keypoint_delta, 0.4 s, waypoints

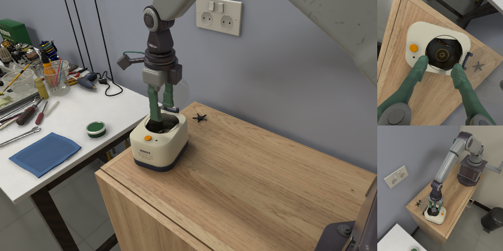R -75 367 555, -7 100 7, 41 -4 91, 46. Camera 511, -2 61 80, 100 3 0

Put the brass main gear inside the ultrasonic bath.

R532494451460497521467486543
